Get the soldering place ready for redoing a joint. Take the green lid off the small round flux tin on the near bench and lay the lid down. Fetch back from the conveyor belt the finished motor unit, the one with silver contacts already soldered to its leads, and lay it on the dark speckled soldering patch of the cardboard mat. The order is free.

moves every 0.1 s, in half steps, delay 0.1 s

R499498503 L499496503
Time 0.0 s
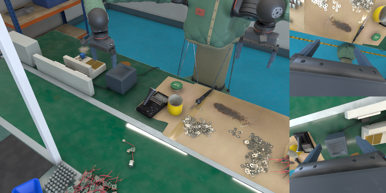C542 R452661492500600500418500557110e433621617 L606639455500600500418500557110e727603488

R504498503500498500500 L497500504498502501500
R511500503500494500500 L492504507497506504496
R523504505497488499500 L485514510498512508500
R537508505497482499495 L475524513495520512497
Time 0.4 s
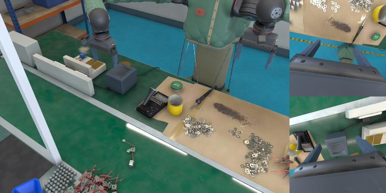C542 R454662492500600500415500553110e433621616 L605640456497600499421498561106e728605488

R549510505497476499500 L468532517494524515500
R559512504496470500500 L463536520494528519497
R562512505496470500500 L463538520493530520500
R565512506496468500496e507508483 L463538520493530520496
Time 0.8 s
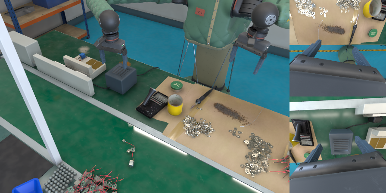C542 R468665492500600497405501532101e433624616 L596650460482598496438492578096e729610487

R565514506497468499500 L461538521493530520500e499520494
R562514505496468497497 L461536521493530520497e499518494
R562514505495468498500 L461536521493530520500e499518494
R565514506496468500500 L461540521493530520497
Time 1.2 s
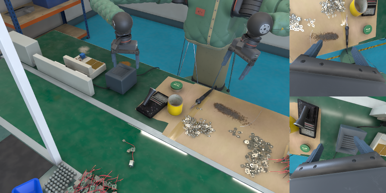C542 R480668493502600494401502511098e433625614 L589658463469595497456489589093e730614487

R566514505497468499500 L462538523493530520500
R563512507497468499496 L464536522493530520497
R563512507495468498500 L462536523493530520500
R565514506495468498497 L463536525493530520496
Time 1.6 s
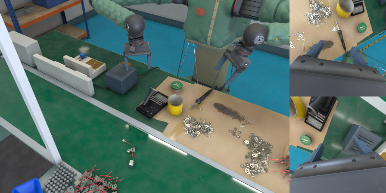C542 R494672494503600492401502486094e435628610 L581667467455589501479489597087e731619486

R562516505497470499500 L465532524493528520500
R562514505497468499500 L464532522493530520497
R562514505496468500500e512514473 L465532524493530520500e484516488
R560514506495468498496e514512472 L463532525493530520497
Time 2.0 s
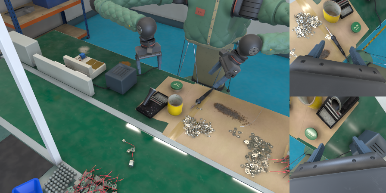C542 R508676494505599490407502464091e437630606 L573675472443582507503493600080e730624485

R558514507495468498500 L464528526494530519500
R554516507497468499497 L466526525494530519500
R551518506497468499500 L463530527497530520500
R550516504496468500500 L458534532502530520500
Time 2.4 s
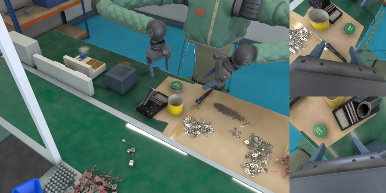C542 R520680495508599490418501442084e439633601 L566681477435574518526499597077e726628482

R557524505495468498500 L454538537505530518500
R569534505496468497500 L451534540508530519500e447536470
R570538507498470496500e514524472 L455532538507530517500e448538472
R561536508498474496500e522526465 L458526536507528517500e451544472
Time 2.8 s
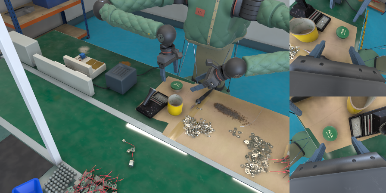C542 R535688496513599489436500423084e442637595 L554691485432562539549499587077e717635477

R541526505499482498500 L470516528505520513500
R525518504499488498500 L482510521502512508500
R511508503 L492504511502506504500
R505500504498498501500 L495498507501504502500
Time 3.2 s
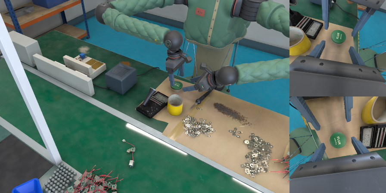C542 R540692496515598490442500418084e444641592 L551693489433558546556500583077e712640474

R502498504
hold
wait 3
R499496503 L500494504
R500494504
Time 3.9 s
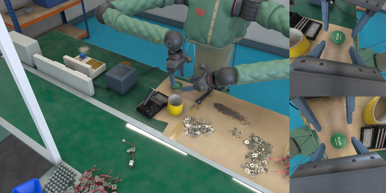C542 R540692496514598490442500418084e444641592 L551693489433557547557500582077e712641474

hold
L499496503
hold
hold
R498502501 L497500504
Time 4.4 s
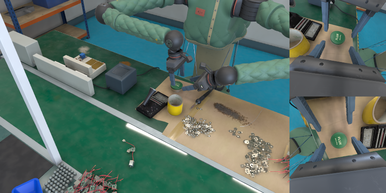C542 R540692496514598490442500418084e444641592 L551693489433557547557500582077e712641474

R498510501500500500496 L496504505500500500497
R497524499 L491510505
R496534500500500500492 L489514504
R496534500 L489514504
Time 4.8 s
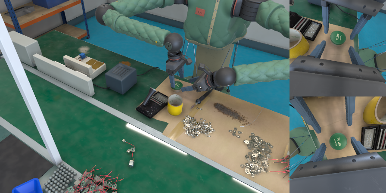C542 R540697496514599490442500418076e444644592 L549695490433557547557500582074e710642473

R498526501 L491510505
R501514502 L496504505
hold
hold
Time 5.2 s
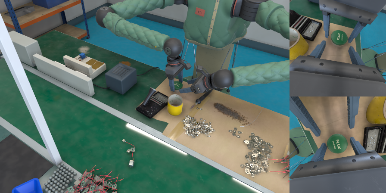C542 R540701496514599490442500418076e444646592 L548697490433557547557500582074e709643473

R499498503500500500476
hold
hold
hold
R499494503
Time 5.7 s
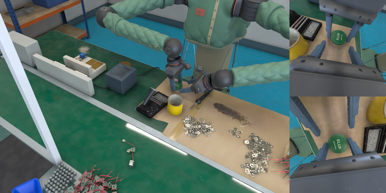C542 R540701496514599490442500418063e444646592 L548697490433557547557500582074e709643473

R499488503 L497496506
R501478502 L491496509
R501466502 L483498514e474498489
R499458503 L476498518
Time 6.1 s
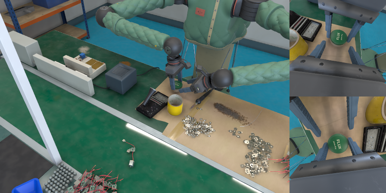C542 R540698496514599490442500418063e444644592 L547697491433557547557500582074e707642472

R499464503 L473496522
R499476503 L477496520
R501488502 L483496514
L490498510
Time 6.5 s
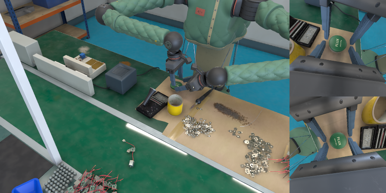C542 R540692496514599490442500418063e444642592 L541697495433557547557500582074e702641470

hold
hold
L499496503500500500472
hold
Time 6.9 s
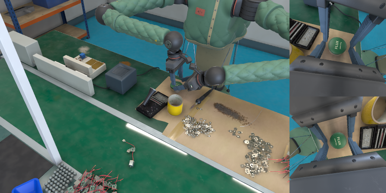C542 R540692496514599490442500418063e444642592 L541697495433557547557500582068e702642470

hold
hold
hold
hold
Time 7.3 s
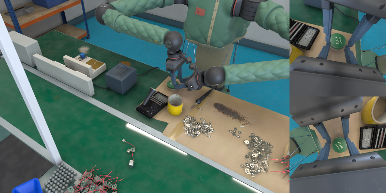C542 R540692496514599490442500418052e444642592 L541697495433557547557500582046e701642470

hold
R494498506500500500530 L505496497500500500528
R489502508 L510496490
R481512511 L515498485
R477520512 L514498488
R482526510
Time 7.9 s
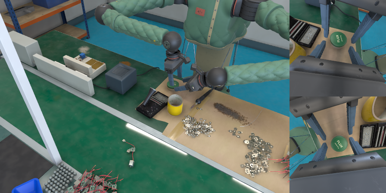C542 R537695497514599490442500418082e442644595 L543697493433557547557500582074e704643471

R494528506499498498494
R499524503
R499514503 L501498502
R501504502 L501496502
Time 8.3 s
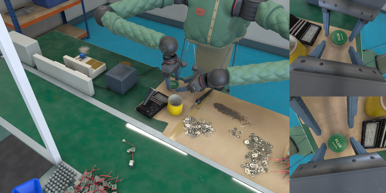C542 R535700498515598490443500418076e442647596 L543697492433557547557500582074e705643471

hold
R499498503498500501476
R499498503
hold
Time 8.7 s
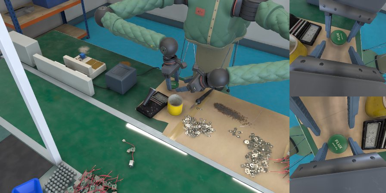C542 R535701498515598490443500418063e442647596 L544697492433557547557500582074e705643471

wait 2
R499490503 L496498505
R499482503 L490498508
R499468503 L484496513
R501458502 L478496519
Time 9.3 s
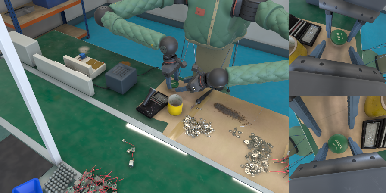C542 R535698498514598490443500418063e442646596 L542697493433557547557500582074e703643471

R501462502e505482493 L475496521e466498487
R499474503 L477498520
L481496515
R499494503 L488498511
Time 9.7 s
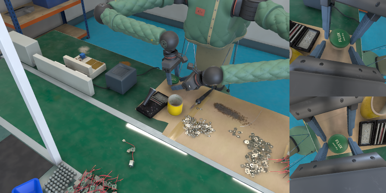C542 R535692498514598490443500418063e442642596 L537697497433557547557500582074e698642469

L494496506
hold
L501496502497500499472
hold
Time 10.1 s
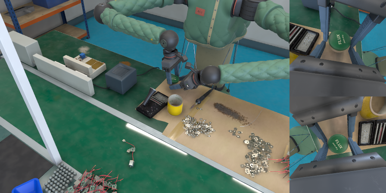C542 R535692498514598490443500418063e442642596 L536697497433557547557500582074e697641469

L499496503500500500500
hold
R501498502500500500500 L499498503
hold
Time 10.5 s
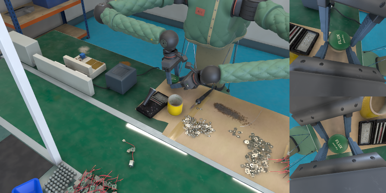C542 R535692498514598490443500418063e442642596 L536697497433557547557500582057e697641469

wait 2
R501488502
R501480502
R501472502
R498464505
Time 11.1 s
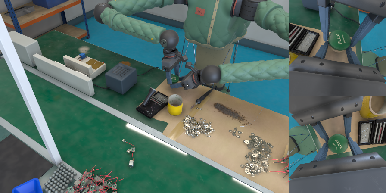C542 R535691498514599490443500418063e442641596 L536696497432557547557500582057e698642469

R478470519
R455484534
R434502545e466510562
R428520551e465518569 L499496503
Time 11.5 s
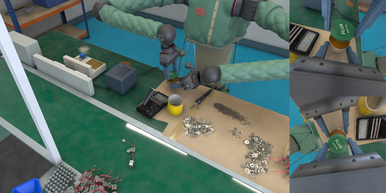C542 R529686502514598489443499418063e437640605 L536697497433557547557500582057e697641468

R442546543e473530558 L499498503498500496500
R463564529e485536535 L501502502493500492500
R483564514 L501504502490500485500e470470491
R494554506 L501506502487500480500
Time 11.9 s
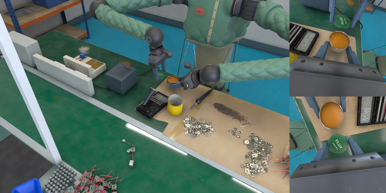C542 R518699510514598490443500418063e432645615 L536698497436563544557500582057e695638468

R499538503 L501508502481500474500
R499526503 L501514502480500472500e444442490
L501510502479500470500
R501500502 L503510501479500470500
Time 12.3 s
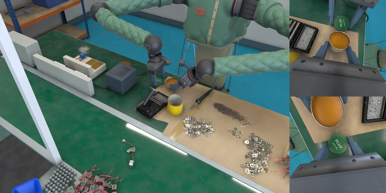C542 R517705510514598490443500418063e432649615 L536701497448578536557500582057e685624466

L503510501481500474500
L500512500483500477500
L501510502489500483500
R499498503500500500516 L499506503492500490521
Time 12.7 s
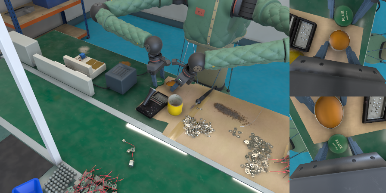C542 R518705510514598490443500418063e432649615 L537704497465590525557500582055e676616466

hold
hold
L501498502499500498500
hold
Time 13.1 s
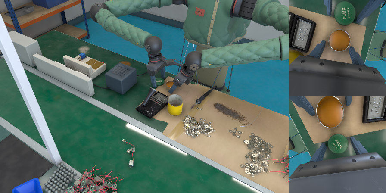C542 R518705510514598490443500418079e432649615 L537704497466591523557500582076e674615466

hold
R499486503 L499484503
R499472503 L499468503e496490500
R496450505 L495448496500496500500e495480503
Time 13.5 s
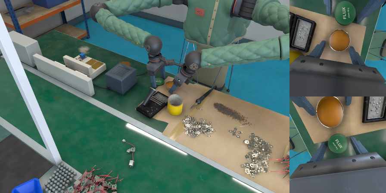C542 R517704510514598490443500418079e432648615 L537703497467591523557500582076e674613466

R491430509 L492430486500488500495e498474505
R483416514 L485420472501478502500e499470507
R473410522 L477418458501468502493
R464418526 L469422444501464502500
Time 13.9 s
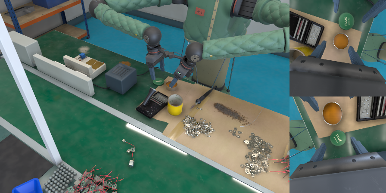C542 R514686513514598490443500418079e430640619 L533686490463591518544500590068e676605468

R463432529 L464430435500464500500e478470505
R471454523 L462448430500466500500e470474503
R483472514 L462464427498466501495e464480501
R492486507 L466478430499464503500e463488500
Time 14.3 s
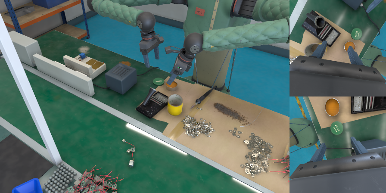C542 R508677517514598490443500418079e428635625 L526675477459591509522500598063e672599469

L467482431499464503497e461490499
L464486426498464501500e453492498
L462492423498466501497e446494498
L459494420498464501500e442498498
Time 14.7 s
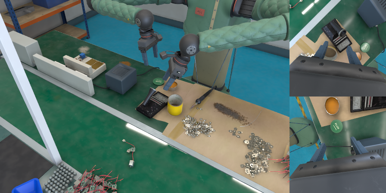C542 R507676517514598490443500418079e428635626 L519673461458591498496500600057e665595470

L458496416498464501497e436498499
L460498415498464501500e433504498
L460496415497464504500e431506499
L459496413497464504500e425508500
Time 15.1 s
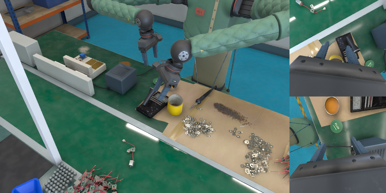C542 R507676517514598490443500418079e428635626 L509672442459590486469500595054e653594470

L460498415498464501495e419512501
L460498415498464501500e414516501
L461502416498464501497e413522504
L463508420498464501500e412528505
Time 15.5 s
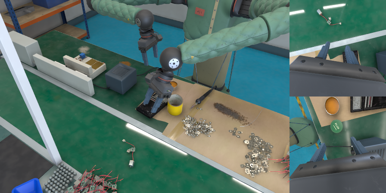C542 R507676517514598490443500418079e428635626 L499673420464590474442500581046e638594471

L465516423498464501500e410536506
L467522427496464502500e406540508
L468530429496464502500e403548510
L471536431498464501500e399558512
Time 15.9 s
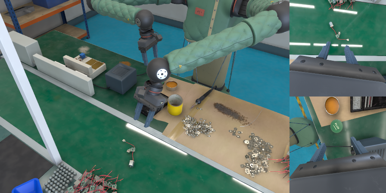C542 R507676517514598490443500418079e428635626 L491678404472589465422500563046e621599473

L473542435498464501497e397566515
L473550437496464502500e398592513
L476554440496466502497e400608514
L482562446498468501500
